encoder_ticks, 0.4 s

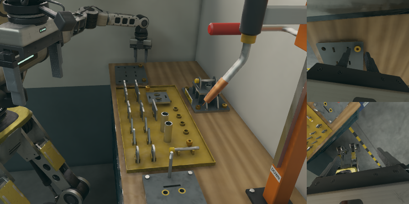R joints -11 140 39 97 142 -99 34, 350 -257 396, 0 0 -100, 0 -100 0, 110. L joints 90 94 -104 49 99 -79 53, 234 740 52, 1 0 -100, 99 15 1, 42. Torso joints 340. Base. Camera 683 -681 653, -22 84 -50, 96 27 4
1924,3637,2494,3149,3660,917,2438,110,3074,3114,865,2600,3178,1146,2648,42,340,0,0,2048

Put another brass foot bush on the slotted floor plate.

1923,3638,2494,3149,3660,917,2438,110,3115,3157,999,2837,3059,1014,2852,42,340,0,0,2048
